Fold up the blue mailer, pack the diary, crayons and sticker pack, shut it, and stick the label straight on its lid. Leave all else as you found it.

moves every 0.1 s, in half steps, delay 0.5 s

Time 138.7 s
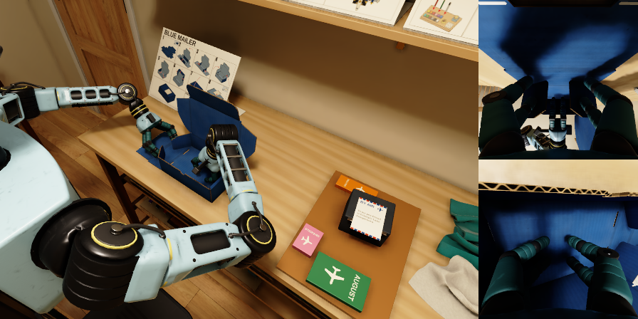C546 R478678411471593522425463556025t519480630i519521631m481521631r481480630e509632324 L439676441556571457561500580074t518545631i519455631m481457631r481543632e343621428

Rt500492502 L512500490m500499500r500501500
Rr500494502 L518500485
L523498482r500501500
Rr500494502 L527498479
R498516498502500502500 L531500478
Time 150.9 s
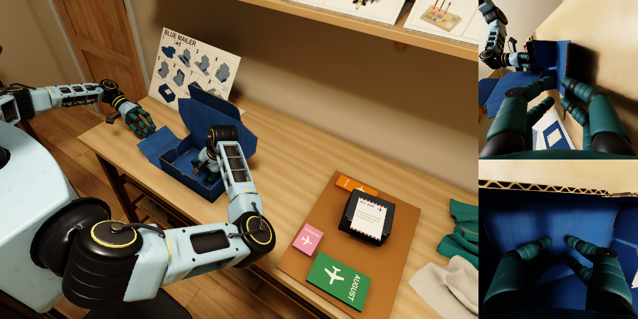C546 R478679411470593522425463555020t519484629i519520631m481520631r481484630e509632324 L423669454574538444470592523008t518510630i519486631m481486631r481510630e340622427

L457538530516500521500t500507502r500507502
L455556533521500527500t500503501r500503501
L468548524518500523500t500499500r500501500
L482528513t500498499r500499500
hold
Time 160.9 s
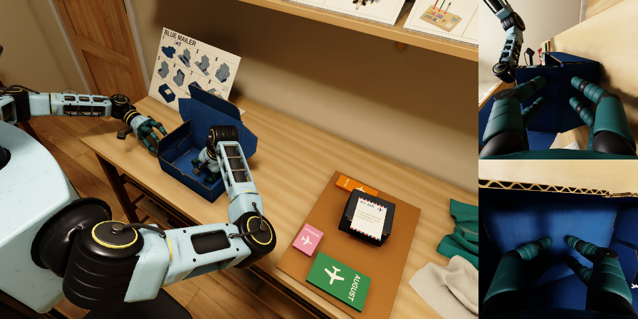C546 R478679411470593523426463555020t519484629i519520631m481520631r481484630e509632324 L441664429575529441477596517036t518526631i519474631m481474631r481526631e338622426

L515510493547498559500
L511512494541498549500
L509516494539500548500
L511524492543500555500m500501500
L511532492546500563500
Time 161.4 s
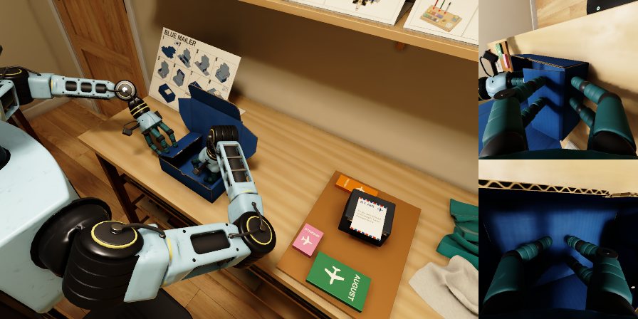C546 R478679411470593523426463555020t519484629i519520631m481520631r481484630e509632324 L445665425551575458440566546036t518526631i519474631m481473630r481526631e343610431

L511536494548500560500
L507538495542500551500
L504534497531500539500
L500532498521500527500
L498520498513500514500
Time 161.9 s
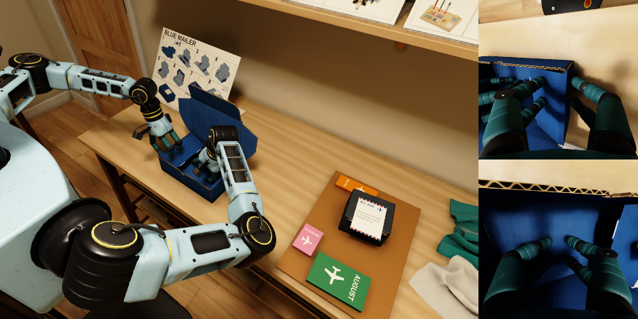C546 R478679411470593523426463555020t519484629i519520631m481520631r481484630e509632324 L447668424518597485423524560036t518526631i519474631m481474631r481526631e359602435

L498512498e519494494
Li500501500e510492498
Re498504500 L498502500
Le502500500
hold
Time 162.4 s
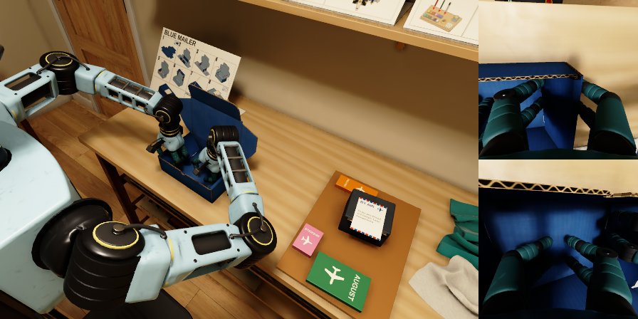C546 R478679411470593523426462555019t519485629i519520631m481520631r481485629e509632324 L448675424487599509422485560037t518526631i519474631m481474631r481526631e381600432

hold
hold
Lt500495500r500494500
L496502503
L494500503t500495500i500501500
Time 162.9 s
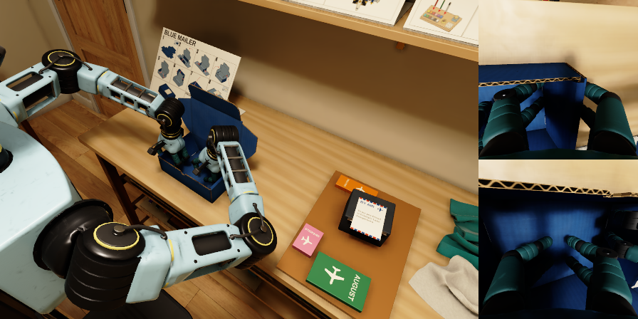C546 R478679411470593523426462555019t519484629i519520631m481520631r481485629e509633324 L448676424486598511422483560037t518526631i519473631m481474631r481526631e384598432

L494500503t500498499i500507498m500507498r500495498
L493500505t500493497i500517495m500516495r500487495
L493500505t500488495i500525491m500524492r500480492
L491500506498500498500t500488496i500521493r500480492
L493498505i500515495m500515495
L491498506495500495500m500514495
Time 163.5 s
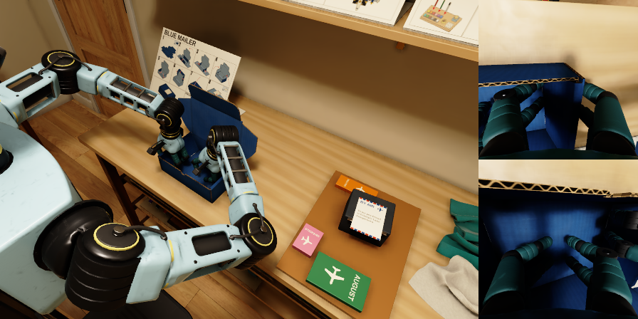C546 R478679411470593523426462555019t519484629i519520631m481520631r481485629e509633324 L447676424486598511422483560033t518522631i519473631m481473631r481523632e383599432

L493498505495500493500r500485494
L492498503492500487500t500495498r500487495
L494496503489500486500r500489496
L494496503487500484500
L496496501487500486500r500491496
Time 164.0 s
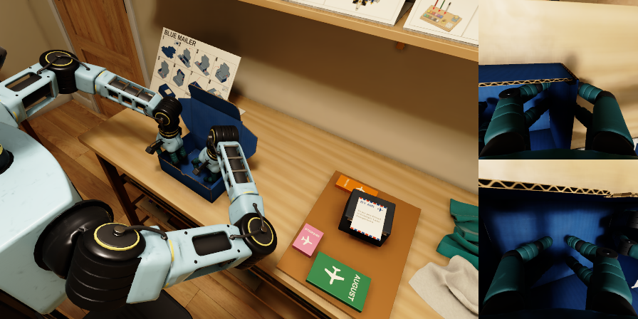C546 R478679411470593523426462555019t519485629i519520631m481520631r481485629e509633324 L446677425487599509422484560015t518515629i519484629m481484629r481515629e382599432

L496498501492500489500
Lt500498500
hold
hold
hold
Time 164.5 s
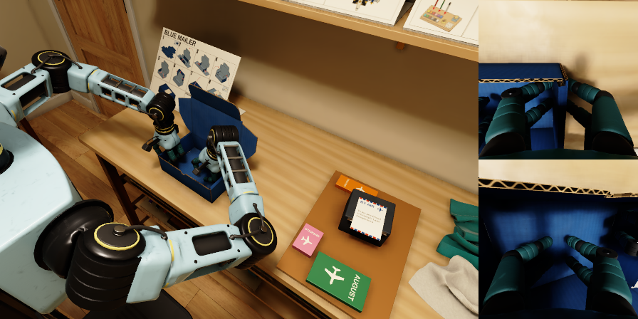C546 R478679411470593523426462555019t519485629i519520631m481520631r481485629e509633324 L445677426495600503421494561009t518512627i519487628m481486628r481511628e375600434

R495494497500502500500 Lt500501500i500506497m500506497r500496498
R491476497500504500500 Lt500503501i500504499m500503499r500499500
R488442500 Lt500504501i500501499m500501499r500501500
R485416505t500497501i500502501m500502500r500496501 Lt500503501i500499500m500499500r500501500
R489428504 Lt500497500i500504499m500504499r500495499
Rt500499500i500501500m500501500 Lt500497500i500503500m500504500
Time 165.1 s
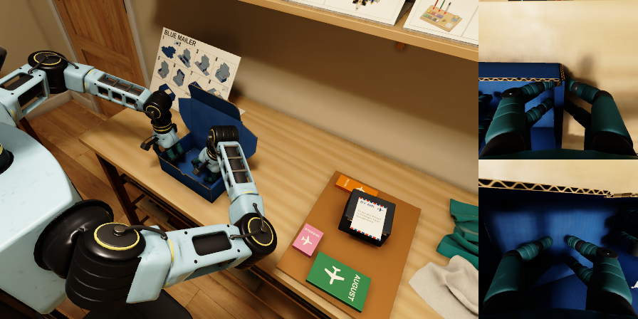C546 R478679411470593523426462555019t519485629i519520631m481520631r481485629e509633324 L445677426500600500421500561009t518512628i519487628m481487628r481511628e372600434

R496484501 Lm500503500r500496500
hold
hold
Lt500499500
R496486501503500504500t500505500i500496500m500495500r500506500 Li500502500
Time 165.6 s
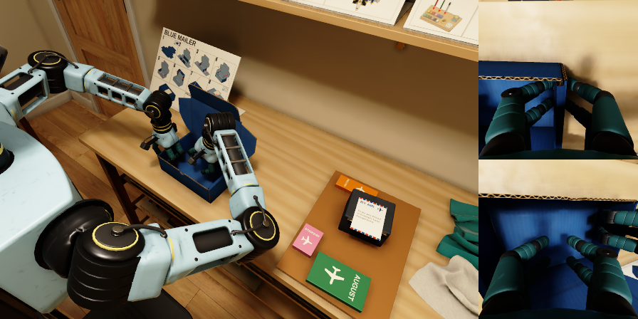C546 R476668412470593523427462557026t518479631i519521631m481521631r481479631e510630326 L445676426500600500421500561010t518514629i519487628m481487628r481513628e372600434

R491460506510500512500 Li500501500m500502500
R486440513518502521500t500505500i500496500m500495500r500506500
R484434521524502530500t500505500i500496500m500495500r500506500 Lr500497499
R489444528526504534500t500505500i500496500m500495500r500506500
R494462536529506535500t500505500i500496500m500495500r500506500
R497480541531510537500t500505500i500496500m500495500r500506500
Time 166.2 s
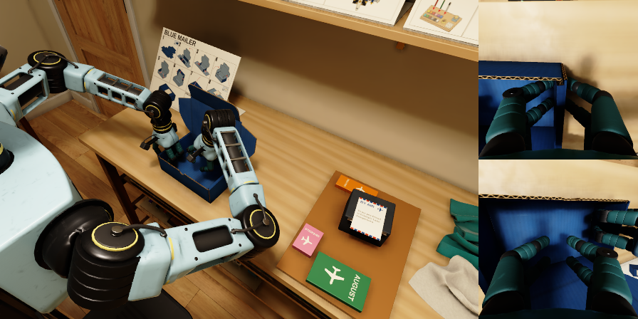C546 R475666412470592523427462556024t518480631i519520631m481520631r481480631e510629326 L445676426500600500421500561010t518514629i519487629m481487629r481512629e372600435

R498492545531510537500t500505500i500496500m500495500r500506500
R489500549528510533500t500505500i500496500m500495500r500505499
R474508558525508526500t500504500i500496500m500495500
R456514561518506519500t500503500i500496500m500496500r500502500 Lt501500500
R444516563i500495500
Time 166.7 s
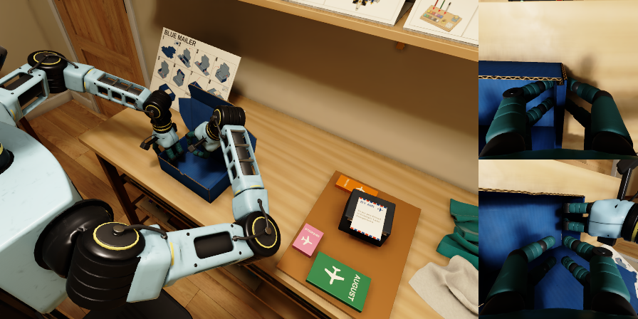C546 R472655418453580538437440550010t518488631i519514631m481512631r481489632e511631324 L445676426500600500421500561010t518514629i519487629m481487629r481512629e372600435

R438518560i500499500m500497499r500502499
R435518558t500505498i500495498m500493497r500507497
R445516546502502500500t500504498 Lt499499500
R464510527t500504498
R484504511m500493497r500507497
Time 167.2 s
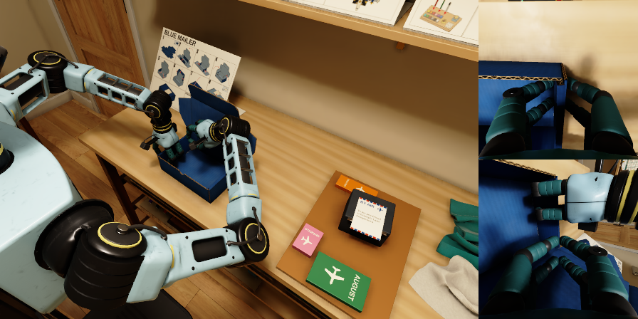C546 R469654429441560554456420540000t518495631i519509631m481507632r481494632e506637325 L445676426500600500421500561010t519514629i519487629m481487629r481513629e372600435

Lm500502499
hold
Rm500494497r500506497
R498502498
R498512498500502500500 L498502498500502500500
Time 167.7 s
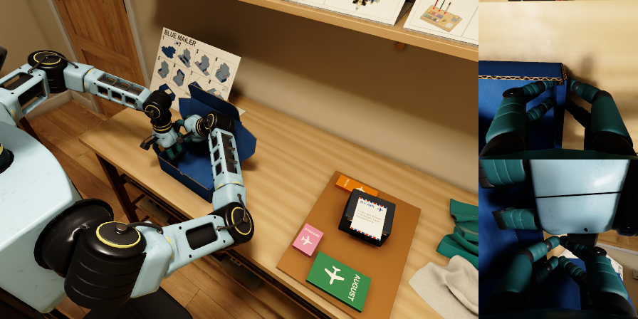C546 R457658441440557556458418539000t518496631i519508631m481506632r481494632e498638334 L445676426500600500421500561010t518514630i519487629m481487629r481512629e372600434

R500522498500504500500 L498502500500504500500
R500528498t500503499 L498504500
R500526500 L498506500i500502499
R500522500t500502499i500496498m500495498r500505498 L498506500m500501500
R500520498 L498508500
R500522498t500506497i500489495m500487494r500510495 Li500501500
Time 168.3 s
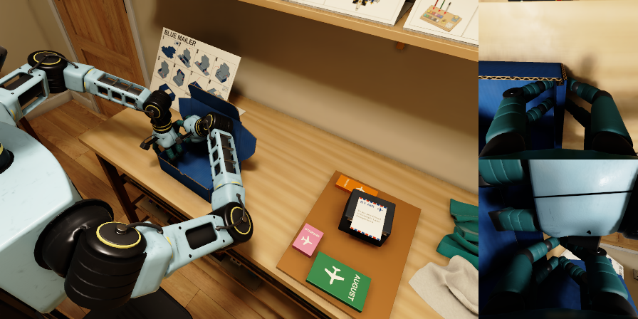C546 R457659441440557556458418539000t518496631i519508631m481506631r481494631e498638335 L445676426500600500421500561010t518514630i519487629m481487629r481512629e372600434

R498526500t500515491i500474484m500472482r500523485 L498508500
R498530500t500522485i500461471m500460469r500533473 L500508500
R498530500t500520485i500460469m500459467 L500508500
R498526500t500518487m500458467
Rt500517489r500528478
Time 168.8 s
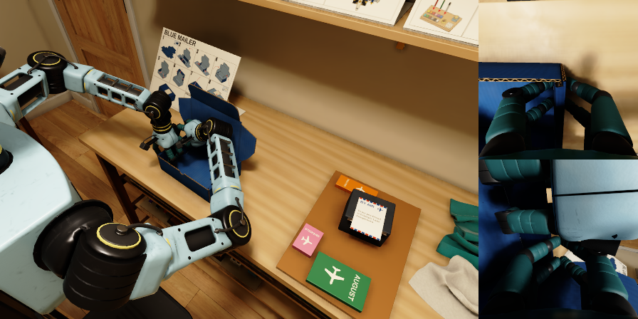C546 R457663441441557557459418539000t518497630i519509631m481508632r481497630e497639334 L445677426500600500422500562010t518514630i519487629m481487629r481512629e372601434

Rt500516489m500457466r500528478
Ri500458469
hold
hold
R496502503t500512492i500462473m500460471r500524482 L498502502i500501500m500501500r500499500
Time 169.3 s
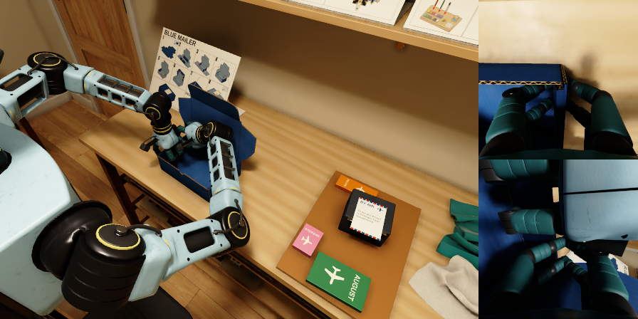C546 R457665441441556558459417539000t518504626i519511632m481510633r481503626e496640334 L445678426500600500422500562011t518514630i519487629m481486629r481513629e372601434

R496484501t500496500i500480488m500479487r500505496 Li500501500m500501500r500499500
R498466498t500480504i500504498m500505497r500481504 L496500503t500502500i500498500m500498500r500502500
R504454491t500476504i500514499m500515498r500473504 L496498501t500505500i500496500m500496500r500504500
R525452467502504500500t500478503i500516501 Lt500509501i500491501m500491501r500509501
R547456443500506500500t500487502r500485502 L499494494t500508501i500491501m500491501r500509501
R559468422500510500500 L499494496t500506501r500508501
R561476412500510500500 L501494496i500496501
R556484404500512500500 L500496498m500498501
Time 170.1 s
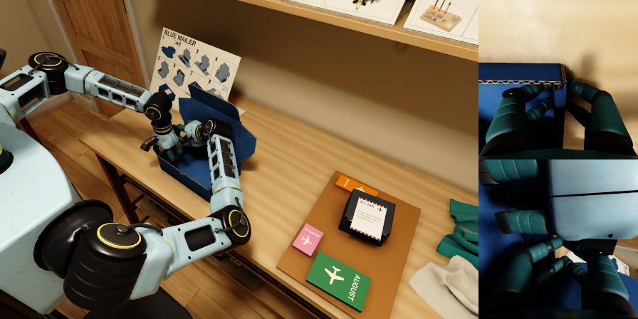C546 R457663441441557557459418540000t518497627i519509630m481510632r481499627e497639334 L445678427500600500422500562012t518514630i519486630m481486629r481513629e372601434

R549490402498512498500 L500494498
R549494400490508492500 L500492498t500501500
R550494404483504483500 L500488498
R547498414473498472500 L500476498
R546500427465492466500 L498462500
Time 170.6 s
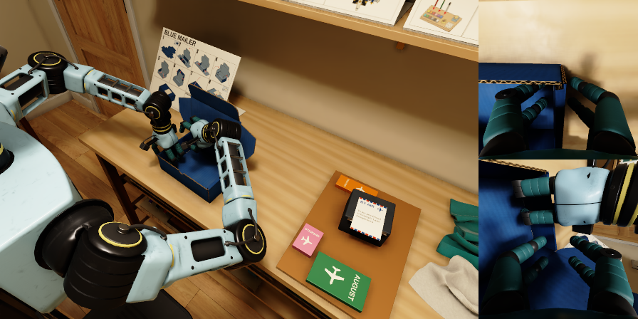C546 R466655430444557560461418542034t518475631i519525631m481525631r481476631e505639323 L445678427500600500422500562031t518524631i519476631m481476630r481523630e372601435

R543500437458488461500 L498448500
R541502444456488459500 L498440500
R541500448456486457500 L498434498
R539502448456486457500 L496434499
R539502448456486457500 L491438506
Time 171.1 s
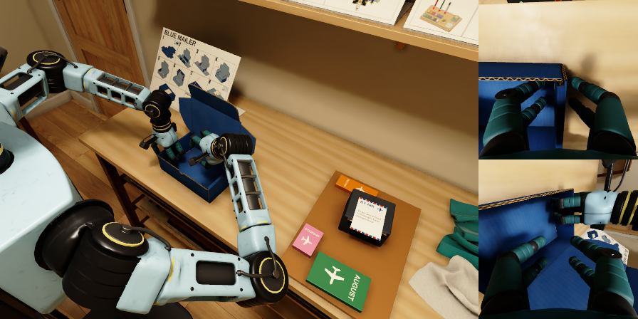C546 R477653410453566559457425550034t518475631i519525631m481525631r481475631e514636305 L445675426500600500422500562033t518525631i519475631m481475631r481524631e371600435

R539502448458488457500 L482446513
R539502448458488457500 L470460524
R536502451458488461500 L461474530
R526500465468492471500 L468484524
hold
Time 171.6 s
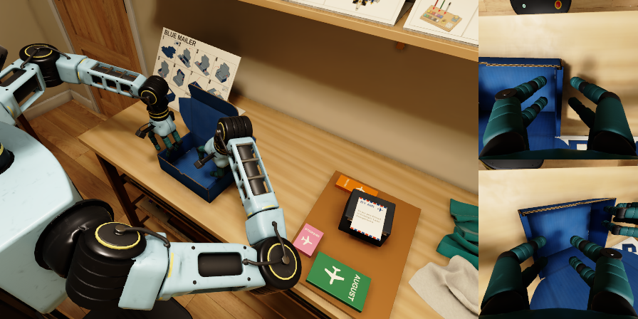C546 R486655398472590532435458563034t518475631i519525631m481525631r481475631e518626309 L445663427500600500422500562033t518525631i519475631m481475631r481524631e369595435

hold
hold
hold
hold
hold
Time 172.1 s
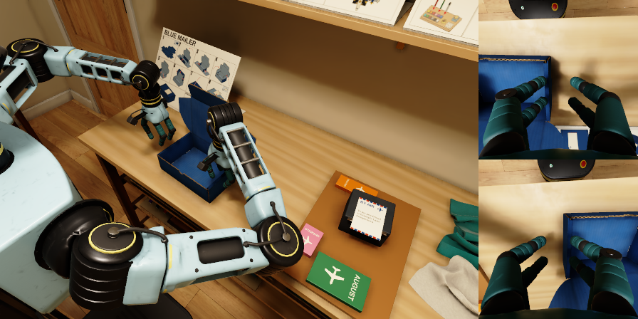C546 R494656388495600506423493564034t518475631i519525631m481525631r481475631e519620315 L440655431500600500422500562033t518525631i519475631m481475631r481524631e363592435

hold
R498500498 L498500498
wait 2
R515498483500472500500t500488500i500512500m500512500r500488500e514478477 L468494502500496500500
R534494463500446500500t500476500i500523500m500524500r500476500e524464453 L438486503500492500500
R551494432500426500500t500467500i500533500m500534500r500466500e528462422 L416482505500488500500
R556494404500420500500t500468498i500534498m500534498r500466498 L407480505500488500500
R560496383500418500500t500478497i500525497m500525497r500475497 L407480505500488500500
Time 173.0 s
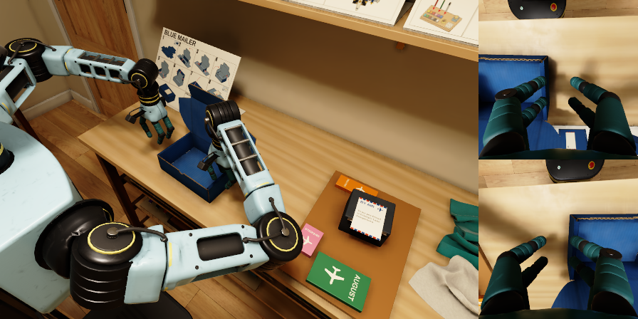C546 R495656386500600500422500563034t518475631i519525631m481525631r481475631e519620316 L438655432500600500422500562033t518525631i519475631m481475631r481524631e362592435

R562498371500418500500 L407480505500488502500
R563500365500418500500 L407482505498486502500
R562500363498418498500 L405482505498486502500
R562498363498418498500 L405482505498486500500
R564498360498418498500 L406482507500486502500
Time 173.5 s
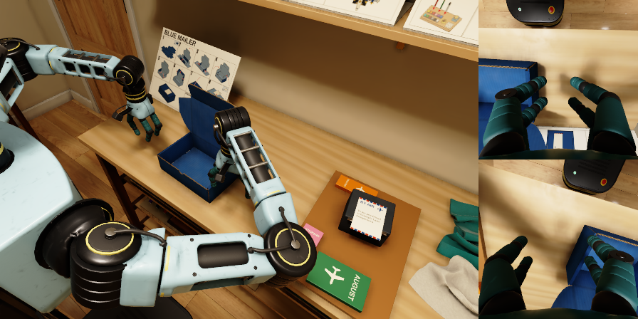C546 R502655377500600500405500531099t518441632i519556632m481556632r481444632e523614305 L427653433500600500418500558033t518525631i519475631m481475631r481524631e350592434

R564498360498418500500 L408482507500486502500
R564498360498418498500 L408480507500488502500
R562498363500418498500 L408480507500488502500
R560498369500422498500 L410482506500488502500
R542498407500444498500 L436488504
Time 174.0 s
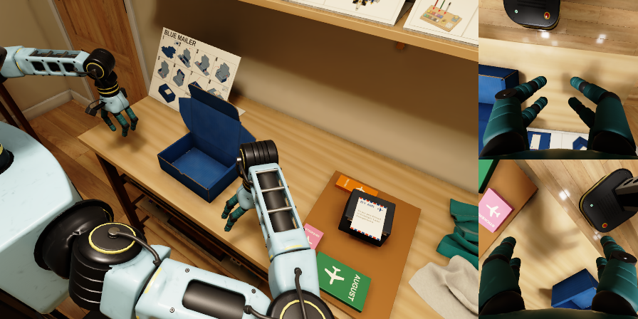C546 R515655350500600501404500472112t518430629i519569629m481570629r481430629e521605273 L408649434500600500413501550033t518525631i519475631m481475631r481524631e331593428

R521498449 L464494501
R507498482498488500500
hold
hold
L498498498500498500500
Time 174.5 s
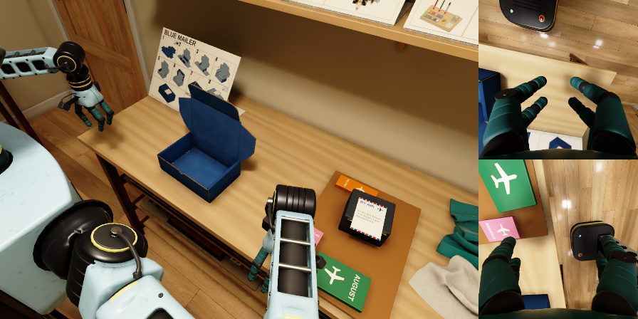C546 R527655324499600501431500427112t518430629i519570629m481570629r481430629e506588249 L390645436501600500410500543033t518525631i519475631m481475631r481524631e315596416

L498498498
hold
hold
B503497500
R500500498 B511490500
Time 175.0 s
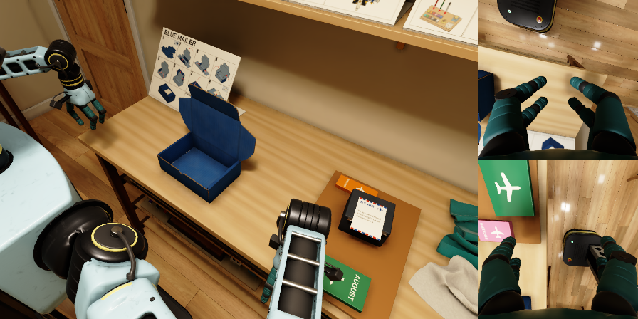C546 R531655315499600500447500415112t518430629i519570629m481570629r481430629e502586246 L384644436500600500408500540033t518525631i519475631m481475631r481524631e312597413

B522479501
R508506501500500500500 B531470501
B537464501
B539463501
B537465501
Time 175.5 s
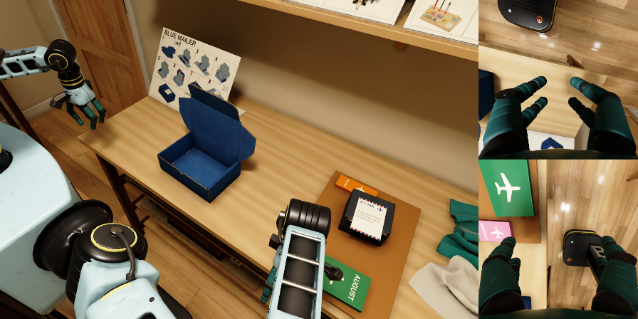C546 R532655315499600500447500415112t518430629i519570629m481570629r481430629e503586246 L384644436500600500408500539033t518525631i519475631m481475631r481524631e312597414

B531471501
R491494497 B522480501
B510490501
hold
hold
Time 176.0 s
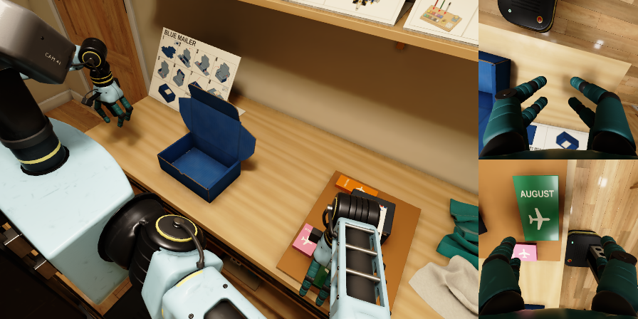C546 R556655320500600500447500415112t518430629i519570629m481570629r481430629e526586250 L408644440500600500408500539033t518525631i519475631m481475631r481524631e335597417

hold
hold
hold
hold
hold
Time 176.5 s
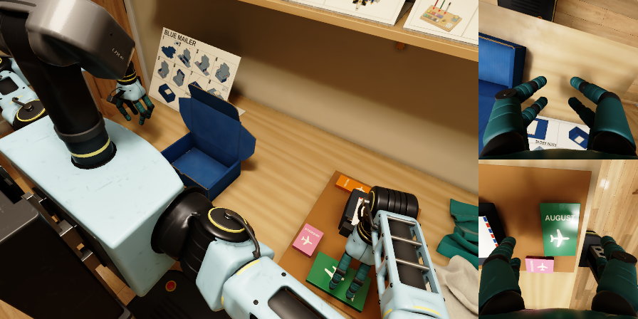C546 R569655323499600500447500415112t518430629i519570629m481570629r481430629e539585253 L421644443499600500408499539033t518525631i519475631m481475631r481524631e348597419

hold
hold
hold
R499536496500502500500
R499572494500504500500
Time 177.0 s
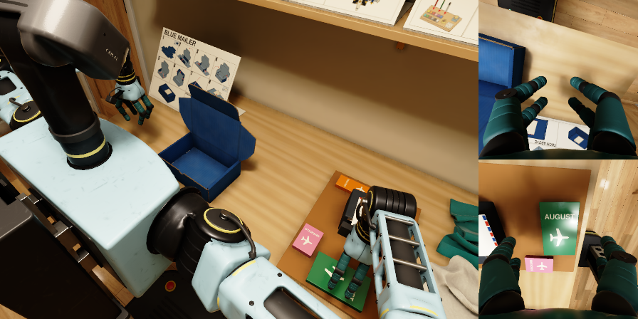C546 R568655323500600500447500415112t518430629i519570629m481570629r481430629e539585253 L420644443500600500408500539033t518525631i519475631m481475631r481524631e348597419

R499598494
R499604496500504498500
R497588496
R498566498
R498538498
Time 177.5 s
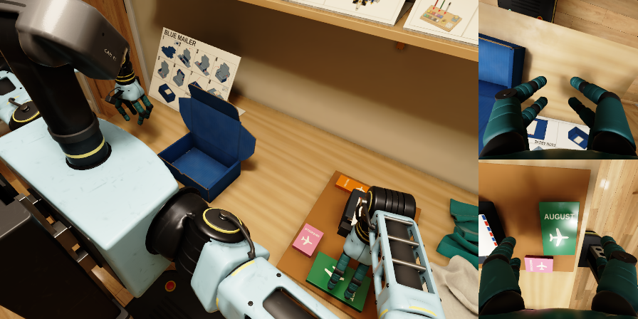C546 R568656322500600500447500415112t518430629i519570629m481570629r481430629e539586253 L420644443500600500408500539033t518525631i519475631m481475631r481524631e348597419

R498518498
hold
hold
hold
Rt500507502i500494502m500494502r500508502
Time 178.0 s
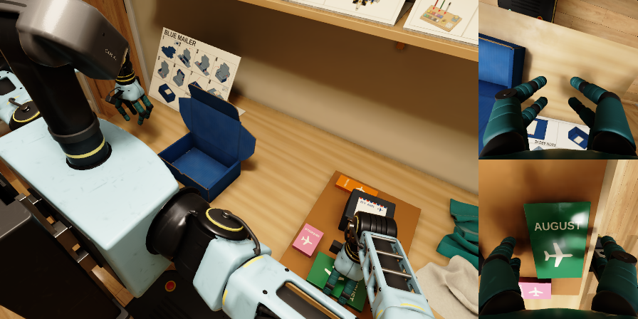C546 R568674322500600500445500417112t518430629i519570629m481570629r481430629e544588257 L420644443500600500408500539033t518525631i519475631m481475631r481524631e348597419

Rt500513502i500488502m500488502r500514502
hold
Rt500512500i500486501m500486501r500513500
Rt500511500i500488500m500488500r500511500
Rt500501500i500498500m500498500r500501500
Rt500504500i500493501m500492501r500507501
